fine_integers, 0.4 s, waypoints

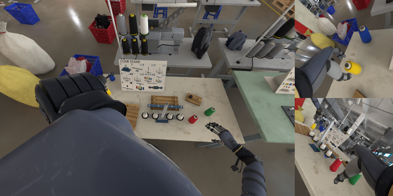R 493 -154 167, 12 59 -80, 20 77 60, 96, tips 15 -12 123, 21 106 124, 4 106 125, -13 107 122, -28 104 102. L 227 707 124, 0 0 -100, 0 -100 0, 60, tips 15 -9 125, 24 -84 125, 6 -84 125, -10 -40 66, -21 -39 59. Base. Head 44 60. Camera 97 46 890, 36 35 -87, 70 -72 0
49258,-15365,16715,3574,29141,9759,9600,1497,-1204,12306,2111,10567,12423,396,10635,12532,-1254,10671,12162,-2814,10438,10222,22730,70681,12437,31412,40,27,6032,1523,-880,12480,2383,-8413,12535,600,-8410,12522,-973,-3989,6593,-2115,-3860,5919,0,0,0,7688,10483

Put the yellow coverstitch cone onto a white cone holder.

49258,-15361,16715,3577,29145,9761,9600,1492,-1200,12307,2112,10562,12425,393,10631,12533,-1256,10666,12164,-2815,10434,10224,22881,70682,9155,31420,35,27,6033,1528,-888,12481,2381,-8430,12535,596,-8405,12525,-978,-3981,6597,-2122,-3884,5840,12,9,-1,7667,10474
